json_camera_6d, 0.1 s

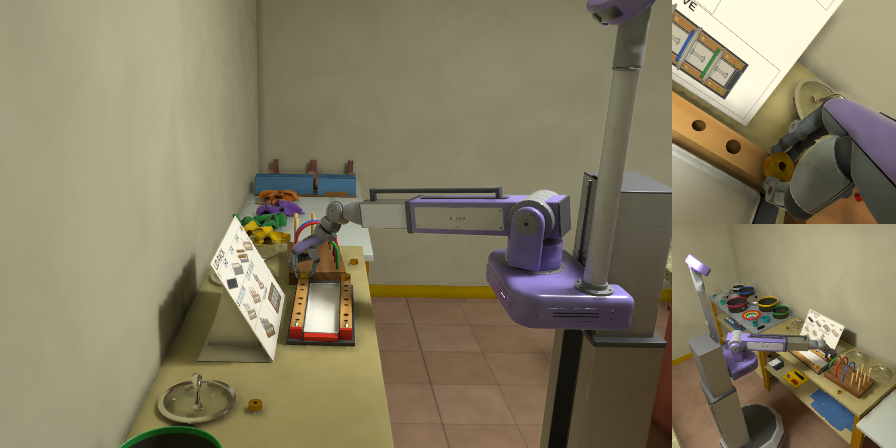R -103 158 2053, -1 96 29, -100 -3 7, 23, tips 15 28 121, 24 65 123, 6 68 122, -8 30 73, -17 30 63. Base. Camera 1659, 2 -96 -29
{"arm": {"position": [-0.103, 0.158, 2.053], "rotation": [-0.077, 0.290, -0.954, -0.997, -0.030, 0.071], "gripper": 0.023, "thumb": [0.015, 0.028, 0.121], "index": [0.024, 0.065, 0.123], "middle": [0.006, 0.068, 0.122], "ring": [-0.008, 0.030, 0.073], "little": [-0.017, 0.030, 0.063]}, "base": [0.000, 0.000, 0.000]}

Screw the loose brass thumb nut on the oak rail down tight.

{"arm": {"position": [-0.103, 0.157, 2.053], "rotation": [-0.536, 0.242, -0.809, -0.844, -0.171, 0.508], "gripper": 0.009, "thumb": [0.016, 0.039, 0.118], "index": [0.023, 0.057, 0.121], "middle": [0.006, 0.062, 0.121], "ring": [-0.008, 0.029, 0.069], "little": [-0.016, 0.029, 0.060]}, "base": [0.000, 0.000, 0.000]}
